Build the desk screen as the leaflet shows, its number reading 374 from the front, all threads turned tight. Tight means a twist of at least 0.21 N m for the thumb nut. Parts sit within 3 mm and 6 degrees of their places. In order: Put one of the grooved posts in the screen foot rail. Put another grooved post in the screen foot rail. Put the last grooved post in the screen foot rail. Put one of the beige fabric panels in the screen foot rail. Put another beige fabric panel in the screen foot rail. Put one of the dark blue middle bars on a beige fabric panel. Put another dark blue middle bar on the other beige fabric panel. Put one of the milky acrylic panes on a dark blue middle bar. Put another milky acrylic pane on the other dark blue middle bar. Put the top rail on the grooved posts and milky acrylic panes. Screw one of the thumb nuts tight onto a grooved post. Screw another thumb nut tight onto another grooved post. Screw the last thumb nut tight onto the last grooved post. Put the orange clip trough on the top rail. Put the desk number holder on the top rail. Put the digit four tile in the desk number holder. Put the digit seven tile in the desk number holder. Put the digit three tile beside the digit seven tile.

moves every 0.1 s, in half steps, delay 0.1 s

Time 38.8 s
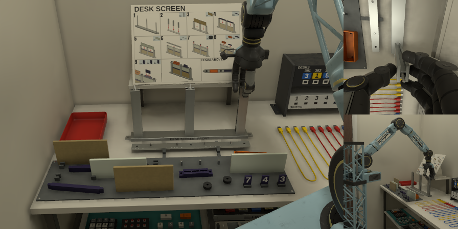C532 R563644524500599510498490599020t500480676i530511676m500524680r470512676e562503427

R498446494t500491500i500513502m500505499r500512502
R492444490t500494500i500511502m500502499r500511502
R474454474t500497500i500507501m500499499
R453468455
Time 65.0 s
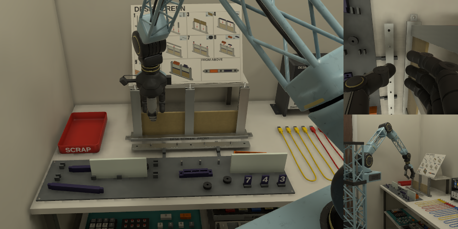C532 R476655500500598519501481598018t500478676i530519678m500519679r470519678e510510408

R438512404496504500500
R435516406496504500500
R431518407496504500500
R430520410498504501500
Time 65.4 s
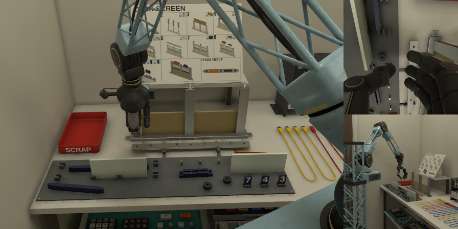C532 R464658482500599517504483598018t500478676i530519678m500519679r470519678e504508400

R429522413498504501500
R426526416496504500500
R421528420496504500500
R418530424496504502500
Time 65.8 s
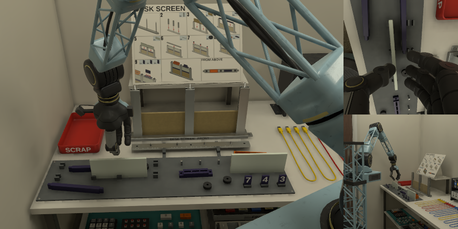C532 R449663464501599515507485599018t500478676i530519678m500519679r470519678e495510389

R414532430496504502500
R410536440496504502500
R405540455496504500500
R408544471
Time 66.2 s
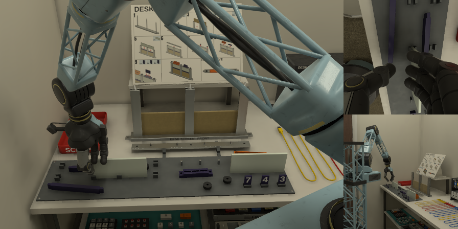C532 R430670450500599513510487599018t500478676i530519678m500519679r470519678e484517382

R421542492498504501500
R437540505
R457532511499502503500
R476526510
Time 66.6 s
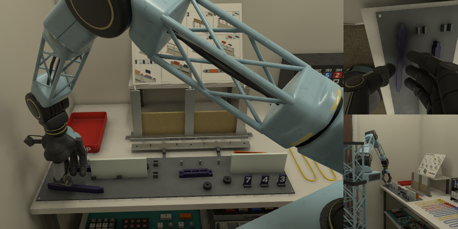C532 R414679448501599511512489599018t500478676i530519678m500519679r470519678e473532381

R490512506
hold
hold
hold
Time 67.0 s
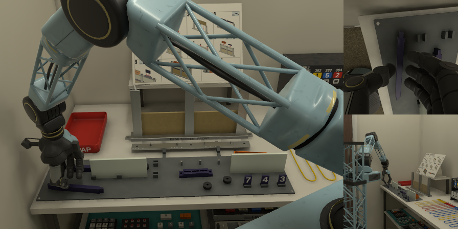C532 R412681449501599511512489599018t500478676i530519678m500519679r470519678e473534382

R501516502i500501500r500501500
R500530500t500498500i500502500m500502500r500502500
R500536500
R500526500
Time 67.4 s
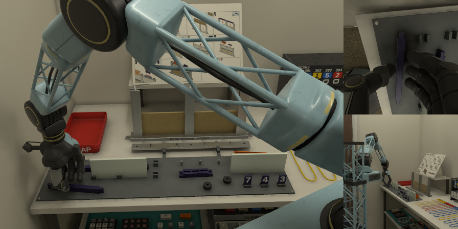C532 R412685449501599511512489599019t500478676i530520678m500520679r470520678e472536383

R502514499
R500506500
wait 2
Rt500503500i500497500m500497500r500497500
Rt500506500i500494500m500494500r500494500
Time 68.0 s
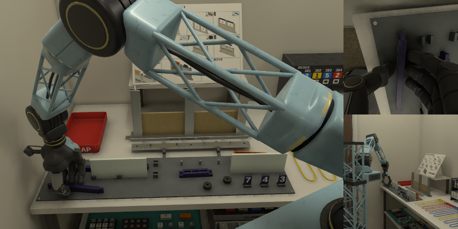C532 R412688449500599511512489599020t500477676i530521678m500521679r470521678e471539384

hold
Rt500506500i500494500m500494500r500494500
Rt500503499i500494499m500493499r500494499
Rt500503499i500498499m500498499r500498499
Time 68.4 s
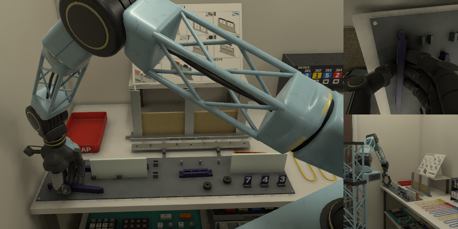C532 R412688449500599511512489599011t500481677i530516679m500516679r470516679e471539384

Rt500508497i500497498m500497498r500497498
Rt500512495i500496498m500495498r500496498
R500498500t500514495i500494498m500494498r500494498
R500484500t500513495
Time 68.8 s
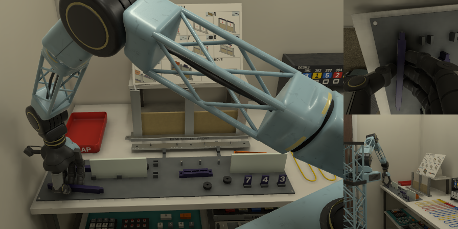C532 R412688449500599511512489599009t500482676i530515678m500515678r470515678e471539384

R503468501
R508450503500498500500m500493497
R516436506e522454491
R532420515e532440493
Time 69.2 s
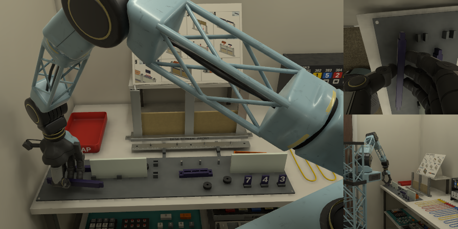C532 R413681450500599511512489599009t500483676i530515678m500515678r470515678e473535383

R551414524497498499500e543432499
R568420534497496499500e551432509
R577430539e556436514
R582436542500498500500
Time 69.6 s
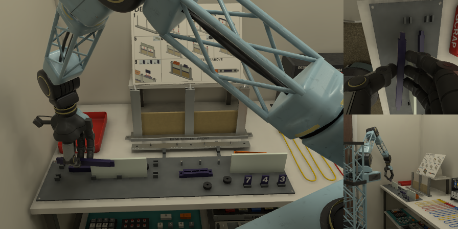C532 R427662456500599510510490599009t500483676i530515678m500515678r470515678e484518384

R586440544500496500500
R589446547
R591452551499498498500
R591454551499498498500
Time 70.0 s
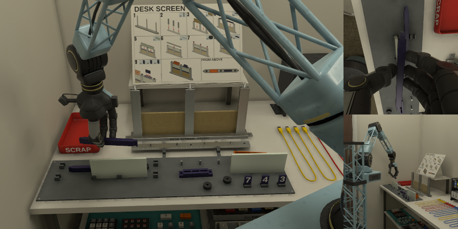C532 R443652464499599511508489599009t500483676i530515678m500515678r470515678e494509387

R591456551499498498500
R591456551499498498500
R591458553499496498500
R590458554
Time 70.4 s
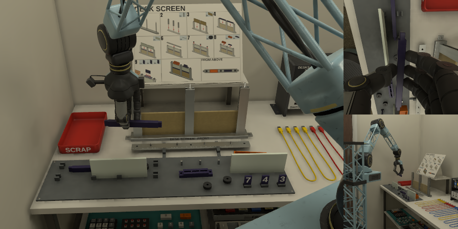C532 R464642477500599510506490599009t500483676i530515678m500515678r470515678e509500392

R590460556500498500500
R590462556500498500500
R591462557
R589464558499498498500
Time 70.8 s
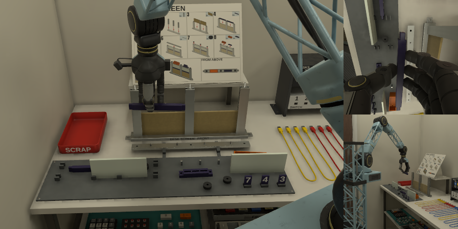C532 R481635487499599510504490599009t500483676i530515678m500515678r470515678e517496396

R589464558502496499500
R589466558
R590468560500498500500
R589470563499498498500
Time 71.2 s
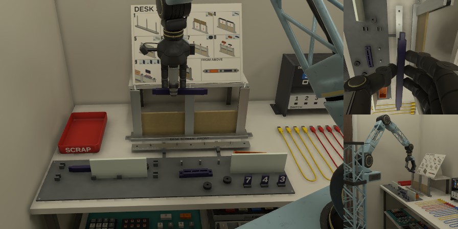C532 R500627499500599511502489599009t500483676i530515678m500515678r470515678e528493400

R590474564499496498500
R590478564
R590486566500498500500
R585504564502498499500
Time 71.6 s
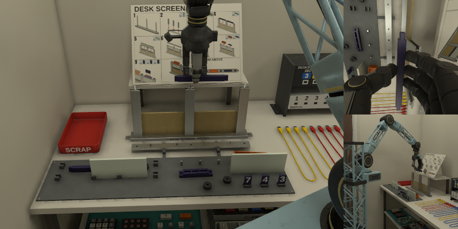C532 R518622513500599510500490599009t500483676i530515678m500515678r470515678e536494407

R575522560502498499500e523528545
R551540544e513530542
R528552525500498500500e504530535
R511548511
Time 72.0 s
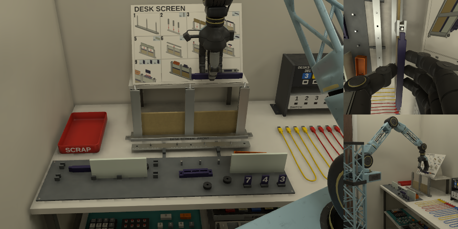C532 R532628524500599511499489599009t500483676i530515678m500515678r470515678e542499417

R501534502
R497516499
hold
hold
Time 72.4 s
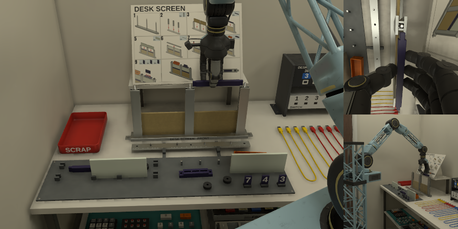C532 R533634524500599511498489599009t500483676i530515678m500515678r470515678e542503420

hold
R500500500
R499504498
R499508498
R499510498
R500508500
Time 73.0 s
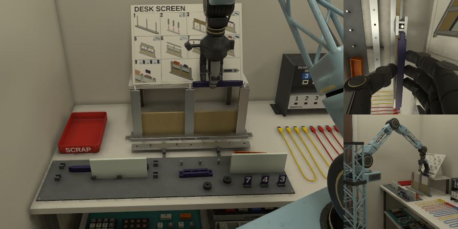C532 R533635524500599511498489599009t500483676i530515678m500515678r470515678e541503421

R502508499
R502508499
R500508500
hold
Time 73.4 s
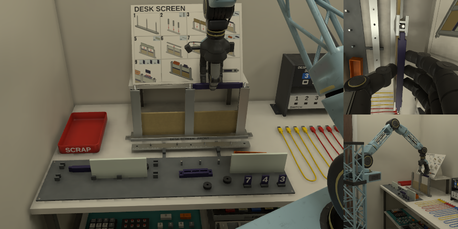C532 R533637524500599511498489599009t500483676i530515678m500515678r470515678e541504421

R499502498
hold
hold
hold
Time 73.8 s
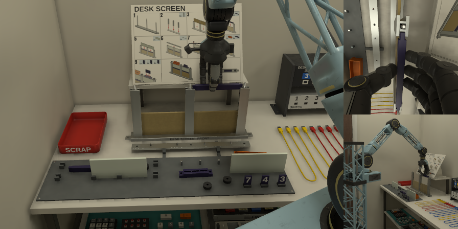C532 R532638524500599511498489599009t500483676i530515678m500515678r470515678e541504421

R500518500504500500500
R500538500509500501500
R501562497515500500500
R500574496520500500500
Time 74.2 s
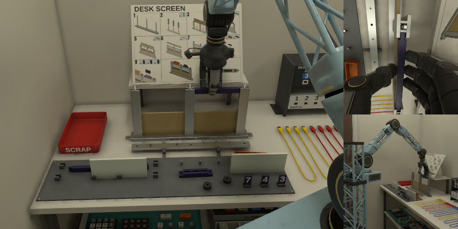C532 R532645524500599516498484599009t500483676i530515678m500515678r470515678e540505422

R500576496520500500500
R499566498513500501500
R499550498
R500534500i500493497r500493497
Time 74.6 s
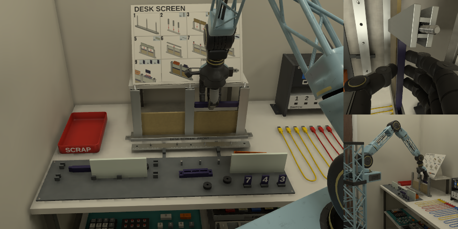C532 R532658524499597526498474597009t500483676i530515678m500515678r470515678e539509426

R500518500
hold
hold
hold
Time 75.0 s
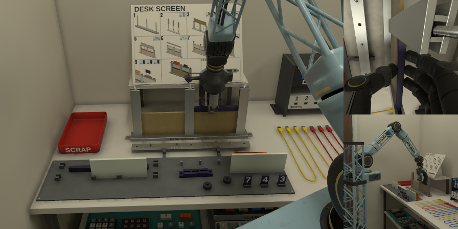C532 R532661524499597526498474597009t500483676i530515678m500515678r470515678e539510427

Rt500509497i500495498m500495498r500494498
R500502500t500503499i500498499m500498499r500498499
Rt500499500i500501500m500501500r500501500
R500496500
R500478500t500499500i500501500m500501500r500501500
R500460500t500499500
R500438496t500497500i500503500m500503500r500503500
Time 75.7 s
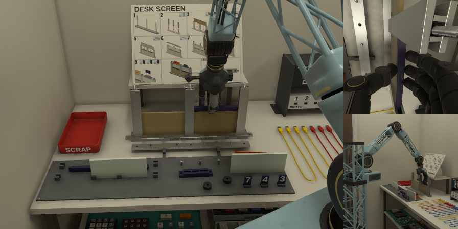C532 R532659524499597526498474597012t500481676i530517678m500517679r470517679e539510426

R497426488497500499500t500493500i500506500m500506500r500506500
R490416470t500492500i500507500m500508500r500508500
R478418448496500500500
R464434428
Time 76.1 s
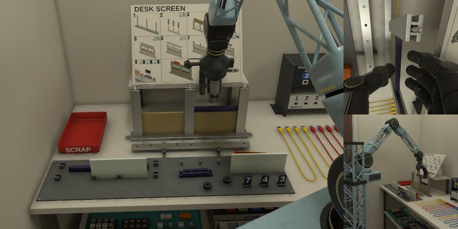C532 R531643519499597525498475597025t500475676i530523679m500523679r470523679e540498414

R446458418496500500500
R431484418
R420500423496500500500
R411510433496500500500
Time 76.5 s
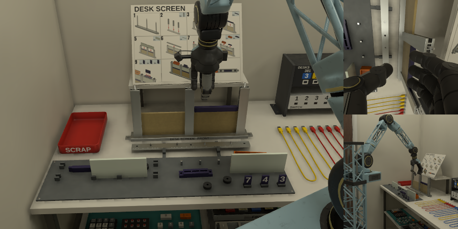C532 R521635505499597523498477597029t500473676i530524679m500525679r470525679e536491404

R407516443496500500500
R402520452496500500500
R398524458496500500500
R397526465
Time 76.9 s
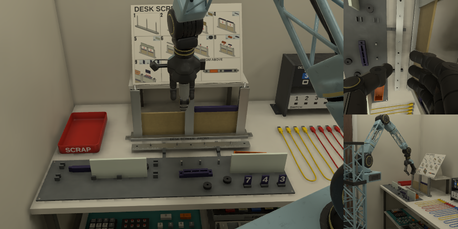C532 R502638492499598521498479598029t500472676i530524679m500525679r470525679e526492397

R395526472497500499500e434530488
R395528477496500500500e433536491
R392528480
R394530486498500501500
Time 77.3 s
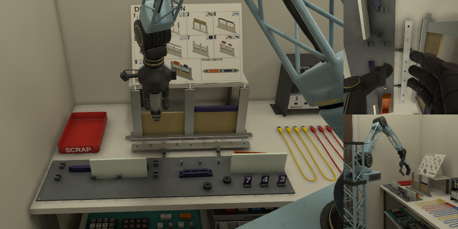C532 R480643486500598518498482598029t500472676i530525679m500525679r470525679e513498395

R395532487496500502500
R396536489
R397538491498500501500
R397540491498500501500
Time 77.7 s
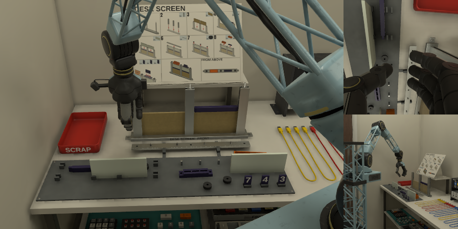C532 R455651483500599515499485599029t500472676i530525679m500525679r470525679e497511395

R397544491496500502500
R403552491
R408558486
R422568480498500501500
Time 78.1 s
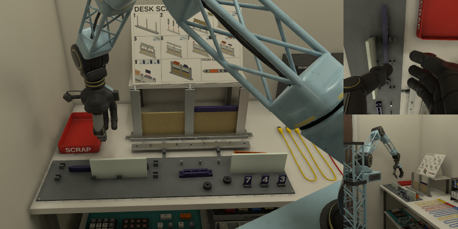C532 R434661480500599513499487599029t500472676i530525679m500525679r470525679e486525396

R438574476496500502500
R462572472
R480560472
R494544474
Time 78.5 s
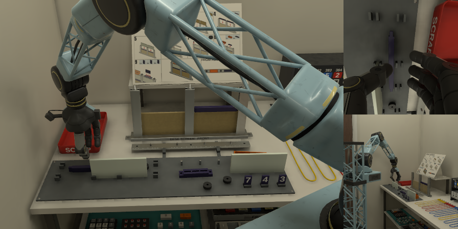C532 R423674476500599511499489599029t500472676i530525679m500525679r470525679e480535397

R499528483499500503500
R503514492
hold
hold
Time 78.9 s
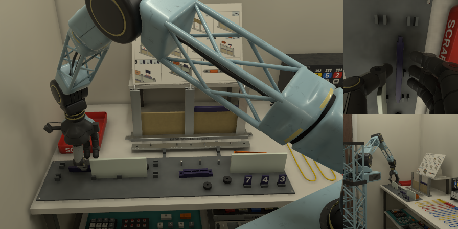C532 R422681472499599511499489599029t500472676i530525679m500525679r470525679e478538397

hold
Rt500503499i500498499m500497499r500505500
Rt500503500r500508502
Ri500498500
Rm500499500r500508501
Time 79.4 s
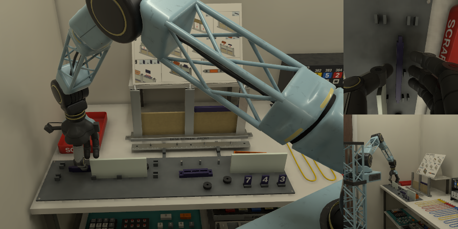C532 R422681472499599511499489599025t500474676i530523678m500523678r470531680e478538397

Rr500506500
Rr500506500
Rr500506500
Rr500506500
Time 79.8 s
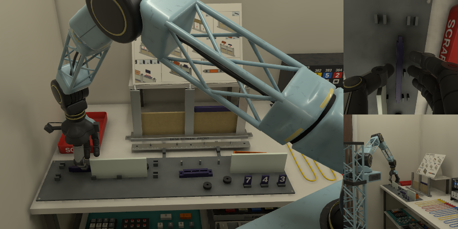C532 R422681472499599511499489599024t500475676i530522678m500523678r470538680e478538397

Rr500506500
Rr500506500
Rr500506500
Rr500506500
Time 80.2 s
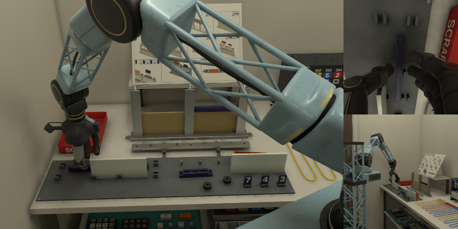C532 R422681472499599511499489599024t500475676i530522678m500523678r470544680e478538397

Rr500506500
Rr500505499
Rr500505499
Rr500505499
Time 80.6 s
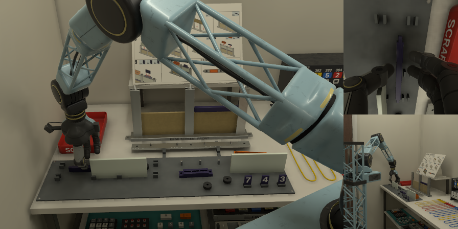C532 R422681472499599511499489599024t500475676i530522678m500523678r470550680e478538397

Rr500506499
Rr500506499
Rr500506499
hold
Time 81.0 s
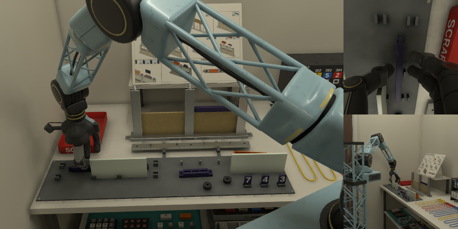C532 R422681472499599511499489599024t500475676i530522678m500523678r470556679e478538397

hold
hold
R500514500500498500500
R500528500
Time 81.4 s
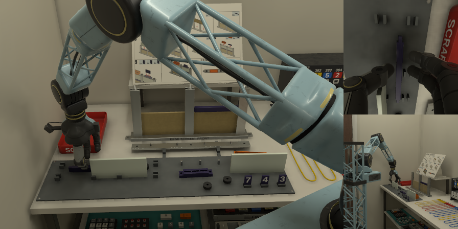C532 R422681472499599511499489599024t500475676i530522678m500523678r470560678e478538397

R500534500
R498528501
R500516500
hold
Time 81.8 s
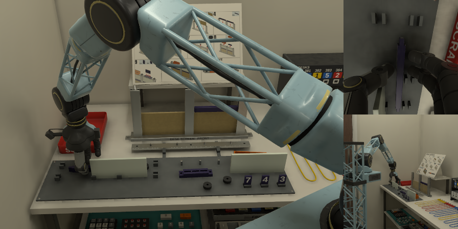C532 R422688472499599511498489599024t500475676i530522678m500523678r470560678e477542398

hold
hold
Rt500506501i500496501m500497501
Rt500504502
Rt500504501i500496500m500497501
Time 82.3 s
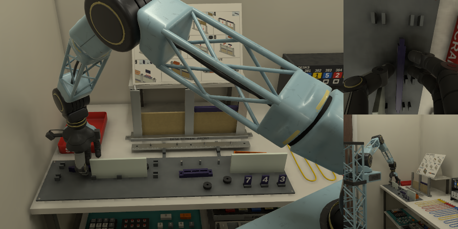C532 R422688472499599511498489599019t500478677i530520679m500521679r470560678e477542398

Rt500505501i500494499m500496500
Rt500507500m500496500
Rt500508499m500495500
Rt500511496i500497499m500495499
